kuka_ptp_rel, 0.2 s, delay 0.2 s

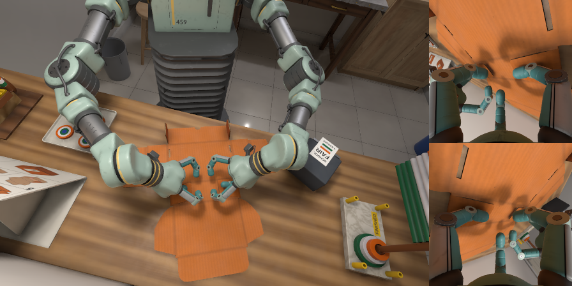R joints 78 23 -75 59 -96 84 96, 633 -49 36, 1 63 -77, 1 77 63, 46, tips 0 -30 133, 27 15 133, -27 15 133. L joints 77 17 -71 56 -101 86 97, 634 11 37, 0 -63 -78, 1 78 -63, 47, tips 0 32 133, 27 -16 133, -27 -16 133. Torso joints 256. Base. Camera 820 -81 633, -47 16 -87, 14 98 11

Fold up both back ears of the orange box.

R: PTP_REL {A1 5.29, A2 -0.51, A3 -4.71, A4 1.55, A5 -3.86, A6 4.44, A7 2.94}
R: GRIP(31.1)
R: SET_thumb({thumb_x 0.0, thumb_y 7.2, thumb_z -1.6})
R: SET_index({index_x -2.6, index_y -2.3, index_z 0.0})
R: SET_middle({middle_x 2.6, middle_y -2.3, middle_z 0.0})
L: PTP_REL {A1 5.44, A2 -0.80, A3 -5.04, A4 0.78, A5 -3.59, A6 5.00, A7 2.50}
L: GRIP(31.8)
L: SET_thumb({thumb_x 0.0, thumb_y -4.2, thumb_z -0.7})
L: SET_index({index_x -2.6, index_y 1.4, index_z 0.0})
L: SET_middle({middle_x 2.6, middle_y 1.4, middle_z 0.0})
